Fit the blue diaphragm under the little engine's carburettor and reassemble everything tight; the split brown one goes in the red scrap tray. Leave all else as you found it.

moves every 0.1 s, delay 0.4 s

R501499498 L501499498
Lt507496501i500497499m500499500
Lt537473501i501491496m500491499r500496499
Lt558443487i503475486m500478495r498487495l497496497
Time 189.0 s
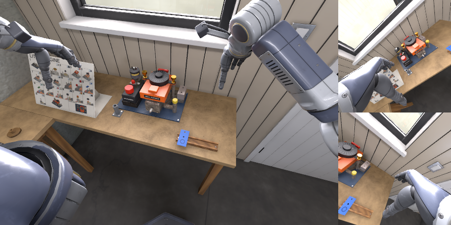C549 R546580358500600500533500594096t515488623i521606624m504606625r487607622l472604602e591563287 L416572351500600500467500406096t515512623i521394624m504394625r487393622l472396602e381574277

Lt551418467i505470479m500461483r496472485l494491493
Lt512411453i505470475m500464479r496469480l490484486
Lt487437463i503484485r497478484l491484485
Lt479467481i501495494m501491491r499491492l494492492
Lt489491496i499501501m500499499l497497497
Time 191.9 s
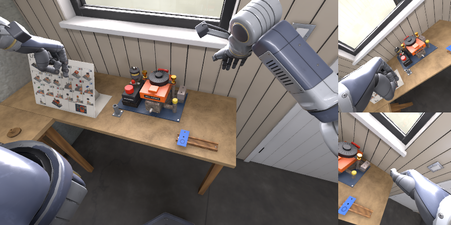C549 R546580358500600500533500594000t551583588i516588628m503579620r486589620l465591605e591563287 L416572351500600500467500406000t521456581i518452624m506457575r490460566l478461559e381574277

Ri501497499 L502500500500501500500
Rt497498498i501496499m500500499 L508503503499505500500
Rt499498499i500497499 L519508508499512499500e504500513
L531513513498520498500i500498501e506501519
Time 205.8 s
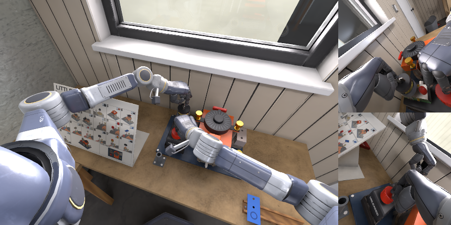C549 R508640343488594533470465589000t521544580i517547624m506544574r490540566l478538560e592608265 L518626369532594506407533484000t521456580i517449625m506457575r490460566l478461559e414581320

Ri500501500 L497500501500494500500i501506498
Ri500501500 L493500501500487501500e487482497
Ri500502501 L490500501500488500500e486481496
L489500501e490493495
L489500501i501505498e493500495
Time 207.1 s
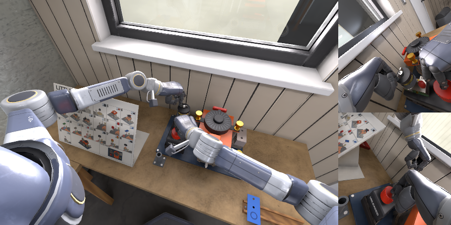C549 R508640343488594533470465589000t521544580i517547624m506544574r490540566l478538560e592608265 L511626369531594510410533471000t521456580i518454624m506457575r490460566l478461559e407577316

L500500498i499497501
L498500494
L501500490i499496501
L506500487i500499500
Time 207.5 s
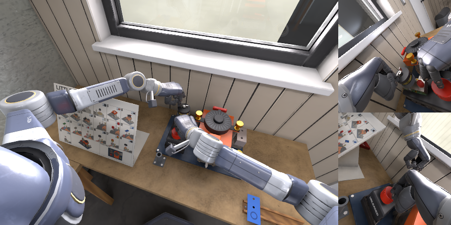C549 R508640343488594533470465589000t521544580i517548625m506544574r490540566l478538560e592608265 L511626369531594510410533471000t521457581i518457623m506457575r490460566l478461559e407577317

L511500488i499496501
L516500490i499494502
L518500496e511490511
L518500502i499494502
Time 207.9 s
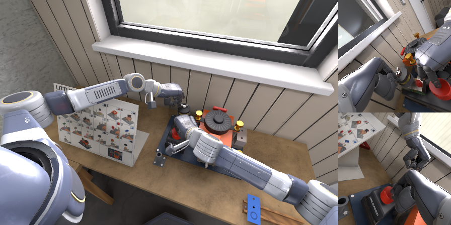C549 R509640343488594533470465589000t521544580i517548624m506544574r490540566l478538560e592608265 L511626366531594510410533471000t521457581i518456623m506457575r490460566l478461559e406575316

L513500508i499496501
L508500512i499493502
L500500515i499495502
L493500516i498492503
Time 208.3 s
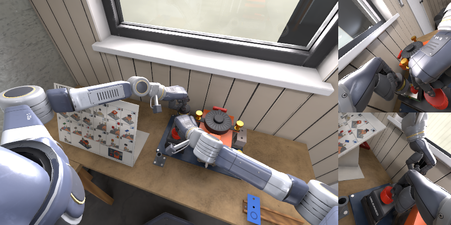C549 R509640343488594533470465589000t521544580i517548625m506544574r490540566l478538560e592608265 L517626363531595510410533471000t521457581i518456623m506457575r490460566l478461559e409572320

L487500515i499494502
Ri500499500 L483500512i499496501
L482501506
L482501500e489499492
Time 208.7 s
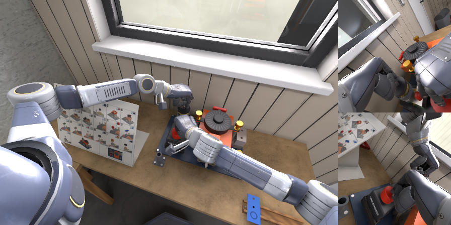C549 R508640343488594533470465589000t521544580i517549625m506544574r490540566l478538560e592608265 L519626366531595510410533471000t521457581i518455624m506457575r490460566l478461559e412574321

L487501493i500502499e488496492
Ri500501500 L493500488i500503499
L501500486i500503499
Ri499502501 L508500486
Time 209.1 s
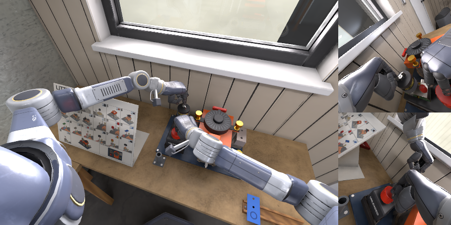C549 R508640343488594533470465589000t521544580i517548624m506544574r490540566l478538560e592608265 L513625370531594510410533471000t521456580i516447626m506457575r490460566l478461559e408577317

L514500488
L518500492
Ri499503501 L518500498
L516500505i499497501
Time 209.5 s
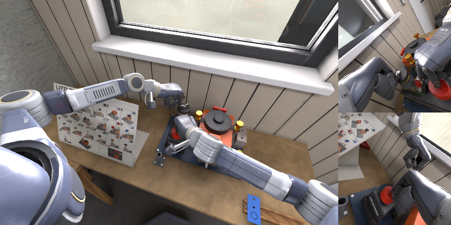C549 R509640343488594533470465589000t521544580i517547624m506544574r490540566l478538560e592608265 L511625365531594510410533471000t521456580i517453624m506457575r490460566l478461559e406574316

L510501510i499497501
L505501514
Ri500501500 L497500516i499496501e504503502
L490500517i499495501e499505498
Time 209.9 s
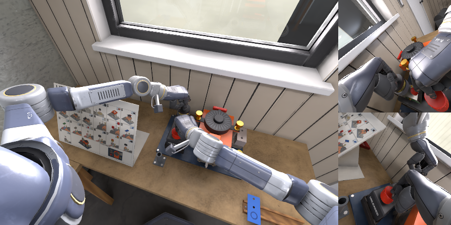C549 R509640343488594533470465589000t521544580i517548625m506544574r490540566l478538560e592608265 L517625363531595510410533471000t521457580i518456623m506457575r490460566l478461559e410572320

L484500514i499495501
L480501510i499496501
L481501502
R502516500 L484500496
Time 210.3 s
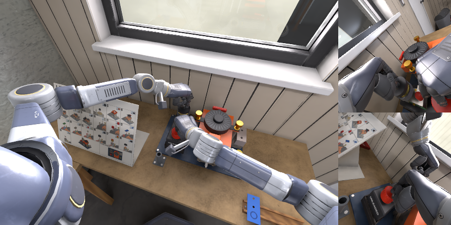C549 R508640343488594533470465589000t521544580i517549625m506544574r490540566l478538560e592608265 L519625368531594510410533471000t521456580i517454624m506457575r490460566l478461559e411575321

Ri499502500 L490500490i500499500
L498501486
L506500486i500499500e498490501
L511500487e502487505
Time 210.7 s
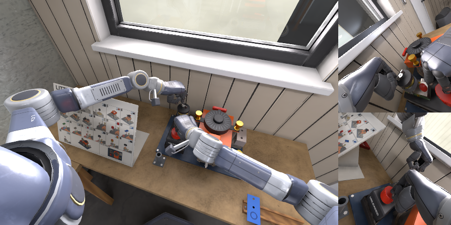C549 R508640343488594533470465589000t521544580i517547624m506544574r490540566l478538560e592608265 L512625370531594510410533471000t521456580i517450625m506457575r490460566l478461559e407577316

L516500491e507491508
L518501495i499497500
L517500501i499496501
L513500507
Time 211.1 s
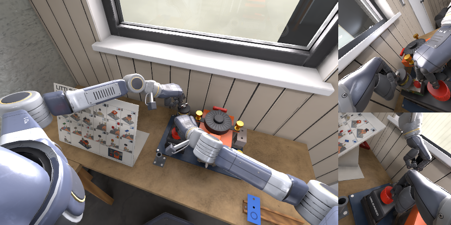C549 R509640343488594533470465589000t521544580i517547624m506544574r490540566l478538560e592608265 L512625365531594510410533471000t521456580i517453624m506457575r490460566l478461559e406574316

Ri499503500 L508500512i498491502
L502500515i498490502
Ri499504501 L494500516i498490502
Ri499504501 L488500515
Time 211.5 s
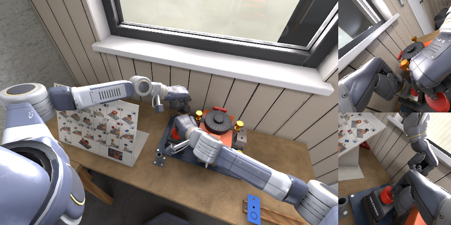C549 R509640343488594533470465589000t521544580i517547624m506544574r490540566l478538560e592608265 L518625363531595510410533471000t521457581i518456623m506457575r490460566l478461559e410573320

Ri499505501 L483500511i499492502
Ri499505501 L481500506i499494501e489501492
Ri499506501 L482500500
L486501494
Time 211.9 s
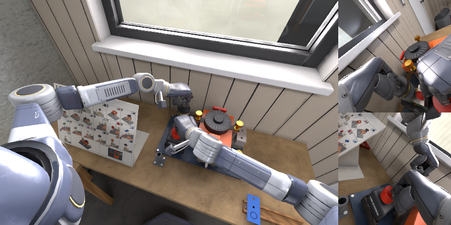C549 R508640343488594533470465589000t521544580i517548624m506544574r490540566l478538560e592608265 L518625369531594510410533471000t521456580i517451625m506457575r490460566l478461559e411576320

Ri499507501 L493501489
L500501486i500499500
Ri498508501 L507501486
L514501486i500500499
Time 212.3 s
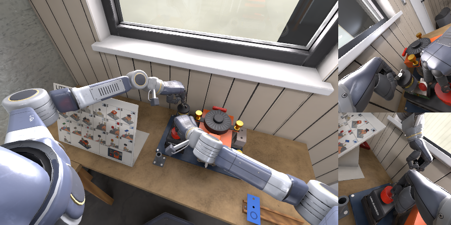C549 R508640343488594533470465589000t521544580i517548625m506544574r490540566l478538560e592608265 L511625370531594510410533471000t521456580i516445626m506457575r490460566l478461559e407576317

Ri498509502 L518500491i500499500
Ri498510502 L520500496
L517500504i499494501e513494511
Ri498510502 L512500510i499494501
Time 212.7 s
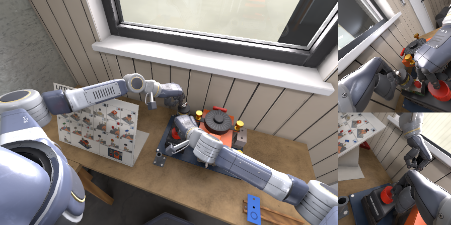C549 R509640343488594533470465589000t521544580i517548624m506544574r490540566l478538560e592608265 L512625365531594511410533471000t521456580i517450625m506457575r490460566l478461559e406574316

L504501515i499493502
L497501516
Ri498510502 L490500514i500498501
L485500511i499500500
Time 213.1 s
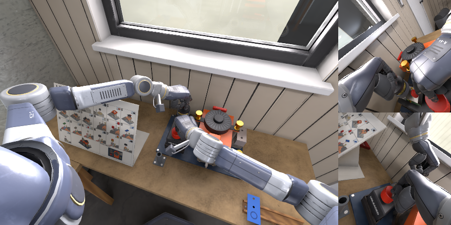C549 R508640343488594533470465589000t521544580i517549625m506544574r490540566l478538560e592608265 L519625364531595510410533471000t521456580i518454624m506457575r490460566l478461559e411572321

L484501506i500501500
Ri498511502 L484501502
Ri498511502 L487501495e490498493
L491501490
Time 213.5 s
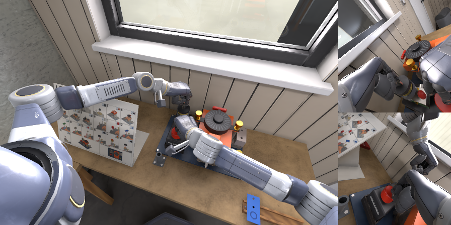C549 R508640343488594533470465589000t521544580i517550625m506544574r490540566l478538560e592608265 L517625370531594510410533471000t521456580i517451625m506457575r490460566l478461559e410576320

L498500488
Ri498511502 L504500488
L508501490
L508501493
